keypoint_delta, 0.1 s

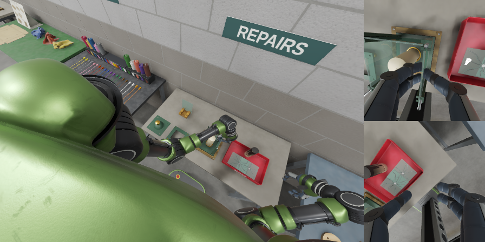R 572 734 9, 0 100 0, 26 0 -96, 46, tips 0 -32 146, 12 31 146, -12 31 147. L 290 840 300, -11 99 8, 84 14 -53, 0, tips 0 4 145, 12 -9 146, -12 -9 146. Base. Camera 1018, 0 88 48, 100 0 0

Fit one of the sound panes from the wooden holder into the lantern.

R500500500499500504501500495t500500500i500500500m500500500 L499517500501500501501500501t500468477i500532479m500532480 B500500500
